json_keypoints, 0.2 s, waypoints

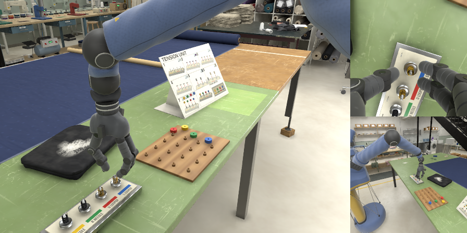R 762 -561 937, 0 1 -100, -100 -6 0, 31, tips 0 -27 177, 15 26 178, -15 26 178. Base. Camera 358 16 1422, 31 -85 -43, -94 -35 0
{"arm": {"points": [761.3, -561.4, 1057.3, 786.8, -559.0, 937.3, 736.3, -562.1, 937.2], "thumb": [0.0, -27.0, 176.7], "index": [15.2, 26.0, 178.2], "middle": [-15.2, 26.2, 178.1]}, "base": [0.0, 0.0, 0.000]}

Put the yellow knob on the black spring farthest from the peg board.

{"arm": {"points": [756.2, -597.5, 1072.9, 780.8, -595.0, 952.8, 730.0, -598.8, 953.1], "thumb": [0.0, -26.6, 176.7], "index": [15.2, 26.0, 178.0], "middle": [-15.2, 26.4, 177.7]}, "base": [0.0, 0.1, 0.000]}
